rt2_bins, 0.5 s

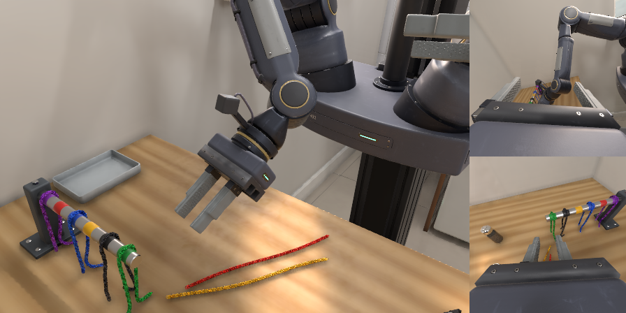R 613 22 941, 82 -10 -56, -12 -99 0, 32. L 404 202 1186, 29 -96 -7, -87 -23 -44, 110. Camera 882 381 1313, -60 -61 -52, -71 70 0

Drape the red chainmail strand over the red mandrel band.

0 65 148 75 128 133 112 181 128 128 128 128 128 128 0
